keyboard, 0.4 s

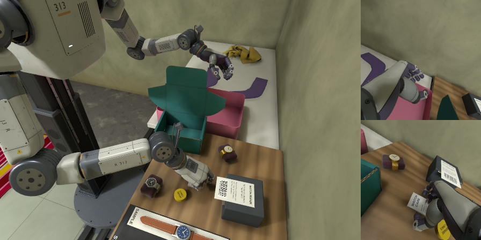R 63 639 405, 6 98 17, 95 0 -32, 36, tips 15 12 112, 15 81 113, 6 44 74, -10 40 66, -22 39 59. L 183 420 750, 24 58 -78, -96 0 -29, 34, tips 15 -22 124, 21 -71 126, 4 -71 125, -12 -72 122, -27 -73 109. Base. Camera 1443, 0 66 75, 100 -1 0

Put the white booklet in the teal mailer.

R> f6 x27 thumb 0 5 -3 index 1 -6 -3 middle 0 0 -1 ring 0 0 -1
